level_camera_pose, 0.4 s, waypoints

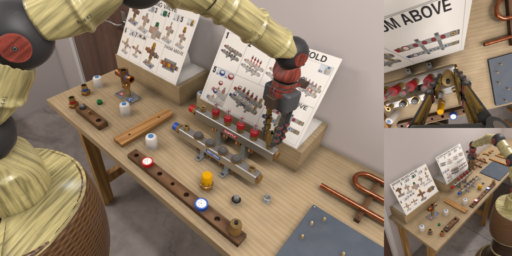R 247 601 668, 0 100 0, 54 0 -84, 32. Base. Camera 760, 0 65 76, 100 0 0
R562650417500600500554500416032 B500500500

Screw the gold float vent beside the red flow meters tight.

R562650417500600500554500416046
